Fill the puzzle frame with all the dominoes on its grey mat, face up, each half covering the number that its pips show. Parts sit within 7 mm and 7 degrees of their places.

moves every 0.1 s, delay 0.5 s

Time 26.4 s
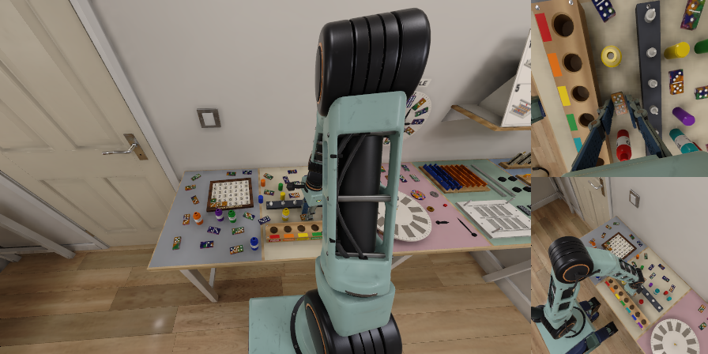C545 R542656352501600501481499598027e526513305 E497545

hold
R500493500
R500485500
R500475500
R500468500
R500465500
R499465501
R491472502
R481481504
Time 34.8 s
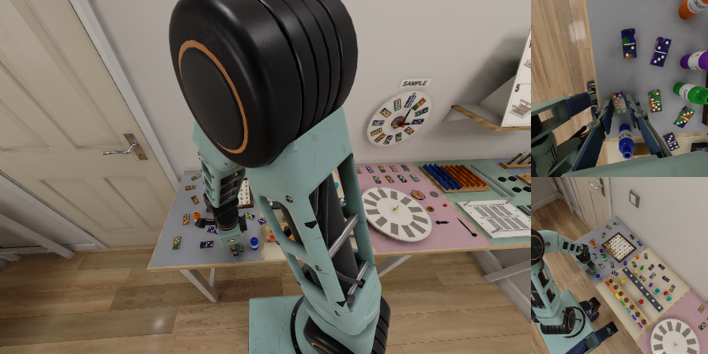C545 R473656317500600501476499597029e500510282 E497545

hold
R500493501
R500485502500498500500
R499476505500492500500
R496469510500485500500
R493466517500474500500
R491467523500464499500
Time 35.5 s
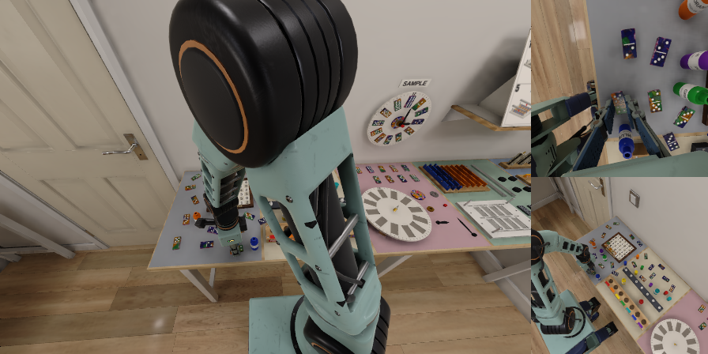C545 R473656316500600501475499597023e501509282 E497545

R489474528500457499500
R488483530499454500500
R488493530499454500500
R488499530500453500500
R487501530500453500500
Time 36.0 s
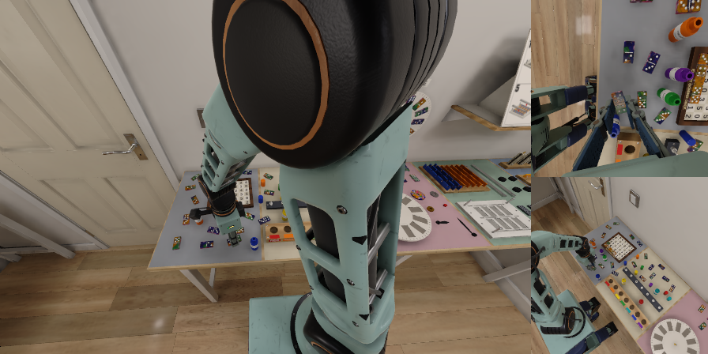C545 R471640322500600501447499585023e510505278 E497545

R488500530500454500500
R488500530500454501500
R488500530500453501500
R488500530500453501500
R488500530500453500500
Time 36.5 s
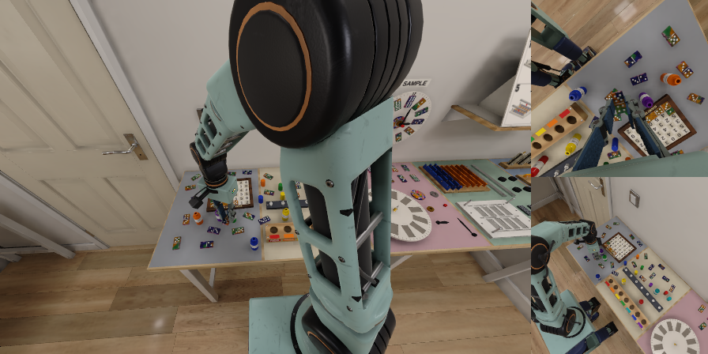C545 R465634337500600500403500523023e508508285 E497545

R488501530501453500500
R489503529501454501500
R489510528500456501500
R490518527500459500500
R492526520500469500500
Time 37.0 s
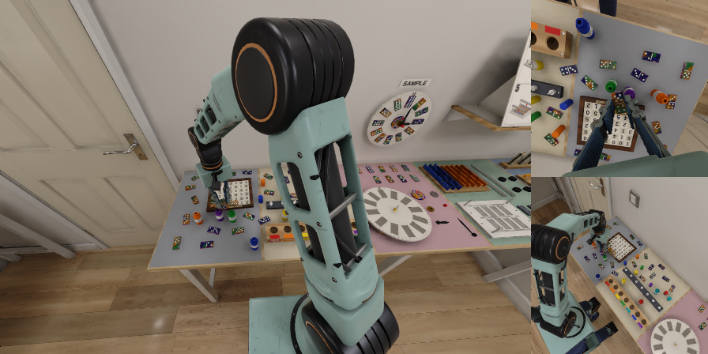C545 R457634355500600499426499432023e505516302 E497545

R495528512501480501500
R498524506501490501500
R499517502
R499510500
R500505499
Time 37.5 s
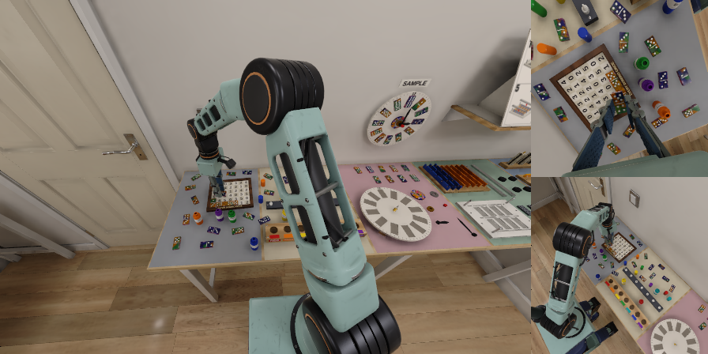C545 R451640370500600499499499400023e504528317 E497545

hold
R500500500
hold
hold
hold
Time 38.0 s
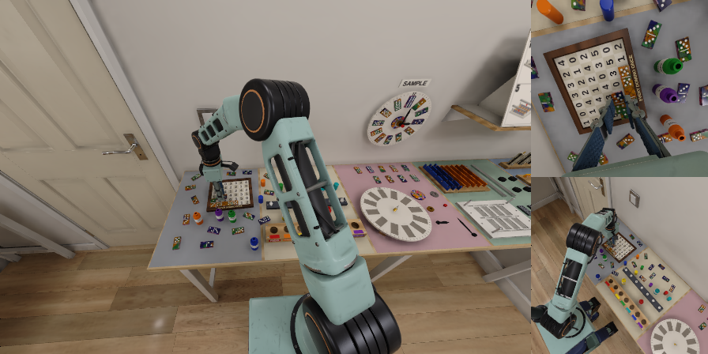C545 R450650372500600499512499401023e503532321 E497545

R500502500500499500500
R500504499
R500505499
R500504500
R500504500
R500504500
R500502499
R499500498
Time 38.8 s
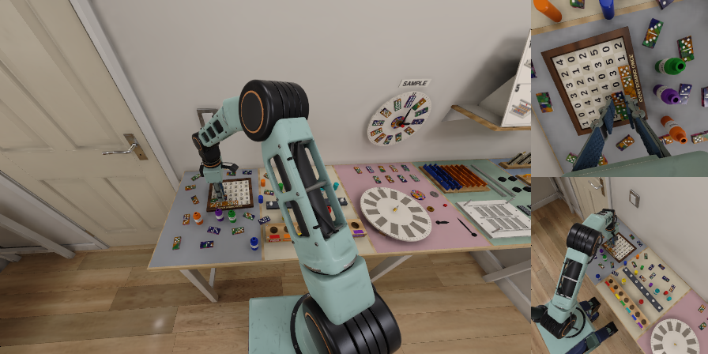C545 R450651372500600499513499401023e503533321 E497545

hold
R499500499500500500505
hold
hold
hold
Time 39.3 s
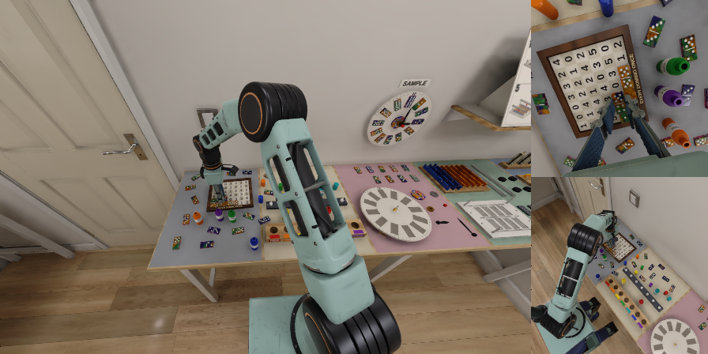C545 R450653372500600499513499401023e502533322 E497545

hold
hold
R501494501
R502486501500500500503
R509476502500501500500
